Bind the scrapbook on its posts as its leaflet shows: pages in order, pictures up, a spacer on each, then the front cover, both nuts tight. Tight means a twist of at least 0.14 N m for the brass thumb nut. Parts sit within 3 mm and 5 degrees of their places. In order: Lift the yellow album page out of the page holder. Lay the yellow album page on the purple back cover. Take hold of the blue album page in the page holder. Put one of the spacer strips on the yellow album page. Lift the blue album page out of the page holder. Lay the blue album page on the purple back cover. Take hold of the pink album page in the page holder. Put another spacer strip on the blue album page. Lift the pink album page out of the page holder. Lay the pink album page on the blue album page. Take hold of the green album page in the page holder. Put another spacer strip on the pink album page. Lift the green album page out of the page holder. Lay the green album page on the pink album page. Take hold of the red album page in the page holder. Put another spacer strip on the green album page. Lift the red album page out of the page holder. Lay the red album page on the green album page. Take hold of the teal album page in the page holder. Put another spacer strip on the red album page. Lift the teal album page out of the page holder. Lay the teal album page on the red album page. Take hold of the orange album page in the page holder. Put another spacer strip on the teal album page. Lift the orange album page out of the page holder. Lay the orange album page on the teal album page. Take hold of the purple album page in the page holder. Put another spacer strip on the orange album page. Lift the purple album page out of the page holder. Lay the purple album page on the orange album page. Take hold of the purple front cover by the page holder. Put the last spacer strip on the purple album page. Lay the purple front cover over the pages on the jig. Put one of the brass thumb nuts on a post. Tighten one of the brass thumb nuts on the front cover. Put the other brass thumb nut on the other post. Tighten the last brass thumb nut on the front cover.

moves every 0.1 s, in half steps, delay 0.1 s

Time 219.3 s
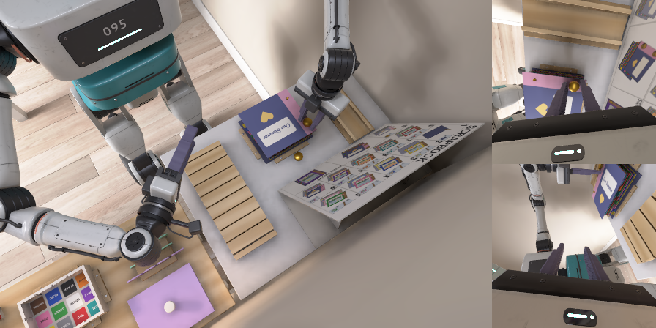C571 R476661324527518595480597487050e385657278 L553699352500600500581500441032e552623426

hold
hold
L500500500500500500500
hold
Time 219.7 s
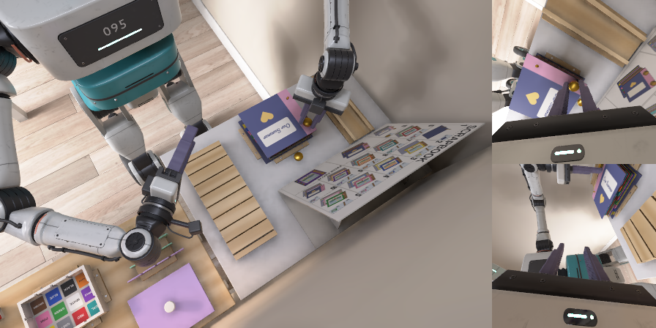C571 R476661324527518595480597487050e385657278 L554699352500600500593500464024e552623426

L500500500500506500500e499492498
L500500500500542500500e500496500
L500500500500582500500
L500500500498604501500
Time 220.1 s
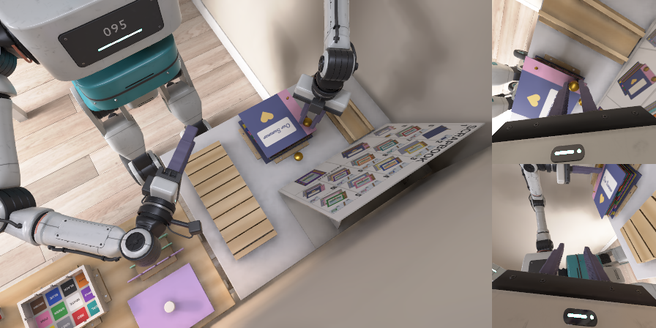C571 R476661324527518595480597487050e385657278 L554699352500600500588500453024e552622426

L500500500500614500500e500498504
L500500500500618500500
L500500500500618500500
L500500500500618500500e500500500
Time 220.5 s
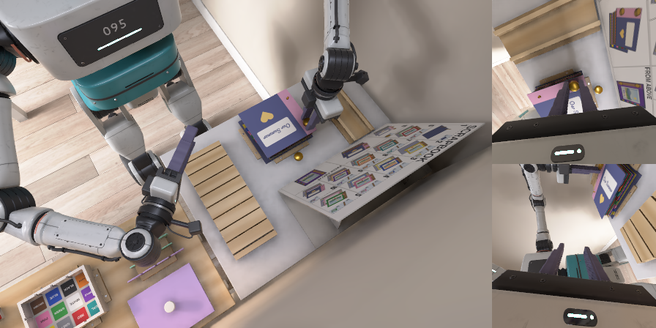C571 R476661323527518595480597487050e385657278 L554699352500600500524500403024e552623426

L500500500500618500500
L500500500500618500500
L500500500500618500500e500500500
L500500500500618500500
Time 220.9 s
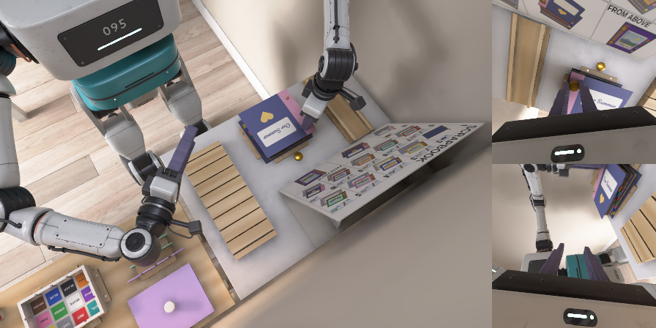C571 R476661324527518595480597487050e385657278 L554699352500600500440500420024e552623426

L500500500500618500500
L500500500500618500500e499494503
L500500500500618500500
L500500500500618500500
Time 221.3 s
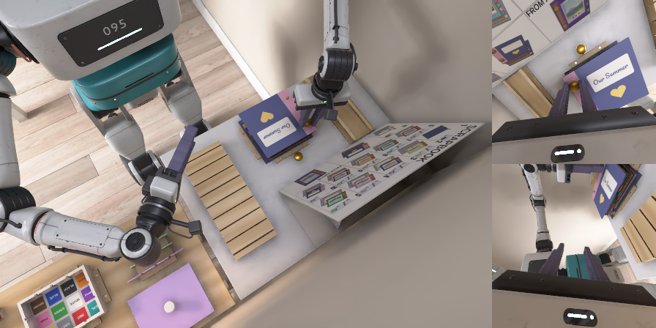C571 R476661324527518595480597487050e385657278 L554700352500600500400500497024e552623426

L500500500500618500500
L500500500500618500500e500498500
L500500500500618500500
L500500500500618500500
